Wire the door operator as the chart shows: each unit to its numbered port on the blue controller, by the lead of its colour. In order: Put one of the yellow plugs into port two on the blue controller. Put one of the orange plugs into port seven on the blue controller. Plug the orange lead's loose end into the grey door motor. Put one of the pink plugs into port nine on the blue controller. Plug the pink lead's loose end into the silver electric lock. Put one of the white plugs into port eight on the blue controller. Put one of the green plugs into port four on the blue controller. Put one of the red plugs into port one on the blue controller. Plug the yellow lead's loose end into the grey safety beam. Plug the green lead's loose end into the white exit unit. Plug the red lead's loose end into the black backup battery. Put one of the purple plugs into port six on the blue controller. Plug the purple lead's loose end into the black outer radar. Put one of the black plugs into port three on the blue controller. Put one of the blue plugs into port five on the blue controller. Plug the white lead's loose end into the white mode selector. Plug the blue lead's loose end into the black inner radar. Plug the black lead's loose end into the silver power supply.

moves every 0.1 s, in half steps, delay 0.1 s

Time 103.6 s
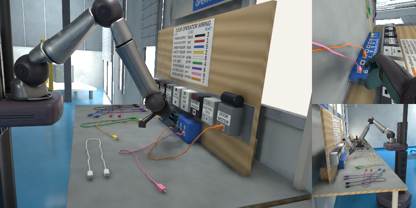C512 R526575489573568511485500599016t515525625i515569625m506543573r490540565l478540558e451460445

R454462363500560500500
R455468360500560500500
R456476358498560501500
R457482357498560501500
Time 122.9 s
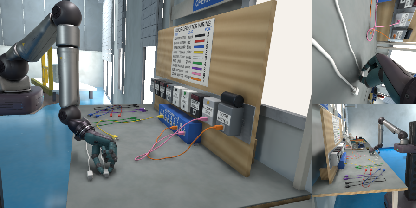C512 R462592422522568430595500531003t515532624i516558625m506544572r490540563l479540557e418468462

Ri503483493m500500497r500500497l500500498
Rm500500497r500500497l500500498
Rm500500497r500500497l500500498
hold
Rm500500497r500501497l500501498
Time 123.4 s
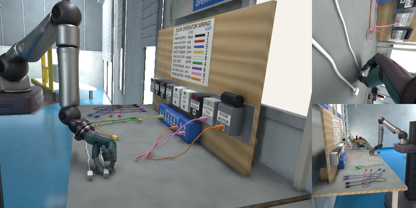C512 R462592422522568430595500531003t515532624i517558625m506544567r490540559l479540553e418468462

R499496503
R506476515500494500500m500500497l500501498
R517456534500488500500t503518494m500501498r499501499
R534444561500472500500
R546444587500458500500
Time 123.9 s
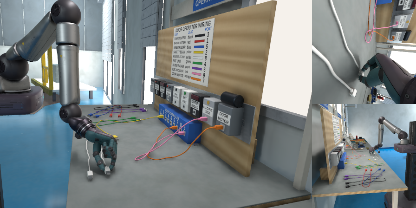C512 R464588425525568431594500534004t515532624i517558625m506545563r490542556l478541551e415463465

R557452603500446500500m500500499r500502499
R563458614500440500500
R568466618500436500500
R569470620500436500500
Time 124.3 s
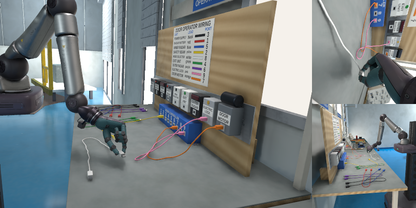C512 R475580442544568442579501561004t515532624i517558625m506545563r490543556l478541551e411457467

R571474621502436499500
R573478620502436499500
R575480619502436499500
R575484619502436499500
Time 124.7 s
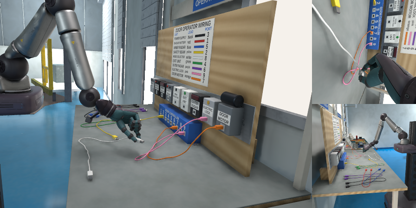C512 R488576463562568461552501585004t515532624i517558625m506545562r490543556l478541551e411457467

R576486618500436500500
R579490618500436500500
R583492617500436500500
R582494615502436499500
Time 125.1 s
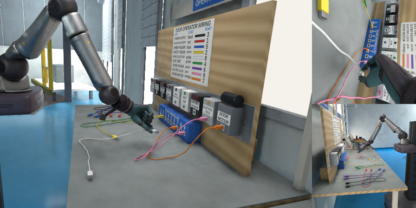C512 R501574484572568486518501598004t515532624i517558625m506545562r490543556l478541551e416463467

R582498610500438500500
R579502602500442500500
R573508587501450502500
R565512567500462500500
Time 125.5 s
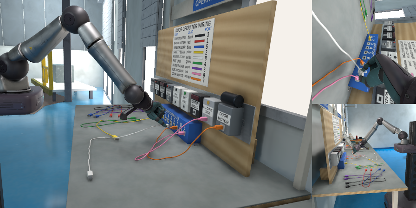C512 R516574503572568512483500599004t515532624i517558625m506545562r490543556l478541551e426475475

R541510541500478500500
hold
hold
hold
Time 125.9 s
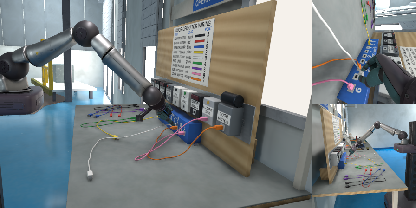C512 R523576510570568521471500596004t515532624i517558625m506545562r490543556l478541551e430481478

hold
R501518502504502500500t504518494i502484494
R504536503507504501500
R509546504507504501500e516546487
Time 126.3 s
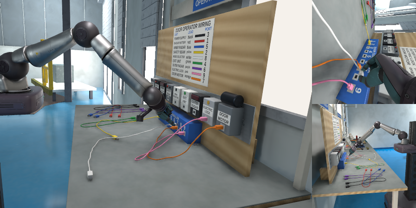C512 R523577511570568522471499596004t516532624i516558625m506545562r490543556l478541551e431484478

R513540507
R512522505
hold
R501502502
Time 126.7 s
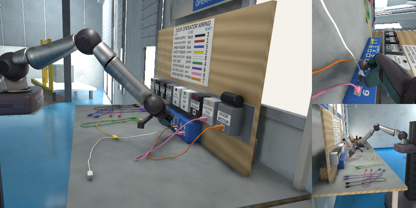C512 R525583512570568523472497596004t517533624i516558626m506545562r490543556l478541551e433489477

hold
hold
Rt501517494
R500498500497496499500
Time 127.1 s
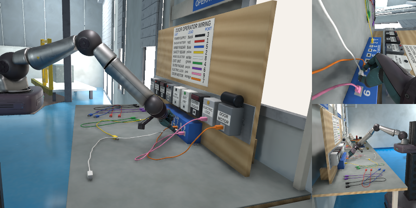C512 R525584512570568522472497596004t517533624i516558626m506545562r490543556l478541551e433489477

R502496499492490498500
R505496502489488497500
R508496502
R510498506495496498500
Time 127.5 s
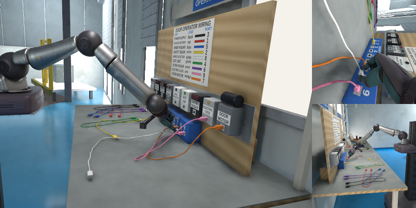C512 R526583512570568523467501595004t517533624i516558626m506545562r490543556l478541551e433490478

R512498505
R512498505
hold
hold
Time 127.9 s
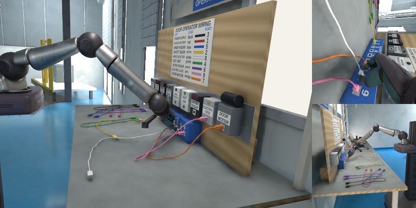C512 R528583513570568523467503594004t517533624i516558626m506545562r490543556l478541551e434491480

Rt500516494
hold
hold
R507500501501496497500t500520493i504479491m500500501
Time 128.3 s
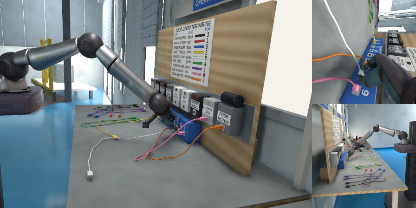C512 R528583513570568523467503594004t517533624i516558626m506545562r490543556l478541551e434492480

R512500498502494495500t501531486i506469483r500500501
R518500499t502535484i505465480
R521498500502498495500t501535483
R524498503r500500499
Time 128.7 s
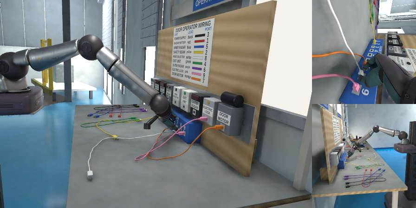C512 R529584513570567525464502593003t517533624i517557625m506545563r490543557l478541551e434494479

R527496503t502535483m500500499
hold
hold
hold
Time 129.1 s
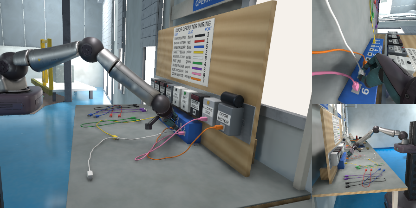C512 R530583513570567525464502593002t518535623i516558625m506545562r490543556l478541551e435496480

hold
R502498499
R489498497
R486498496
hold
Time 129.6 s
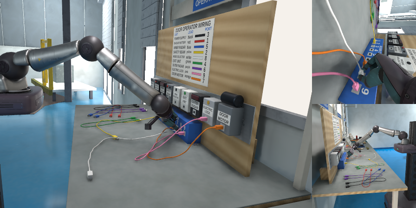C512 R529584513571566525464503593002t517534624i516558625m506545562r490543556l478541551e434494479

Rt503535483
hold
hold
R497498499
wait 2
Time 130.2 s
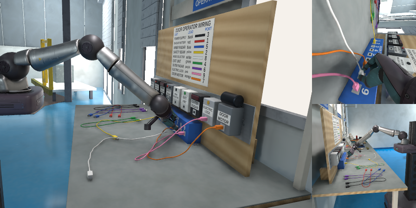C512 R529584513571566525465503593002t517534624i516558625m506545562r490543556l478541551e434493479

hold
R497498499
hold
hold
hold
R497498499
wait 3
Rt504529488i506471486
Rt501512496i502488496
Rt500499500i500501500
Rt500497500i500503500
